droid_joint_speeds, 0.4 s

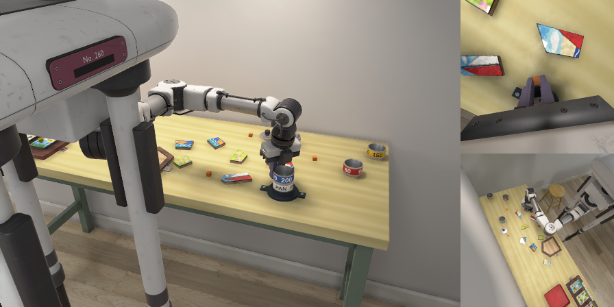R joints -12 84 91 110 -77 -99 39, 613 -293 28, 14 13 -98, 70 -72 0, 13. Torso joints 607. Base. Camera -368 -522 663, 81 31 -49, 35 -94 -1

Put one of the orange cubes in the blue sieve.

[0.00, 0.47, -0.14, 0.03, -0.49, 0.06, 0.20, 0.92, -0.003, 0.000, 0.000, 0.000]
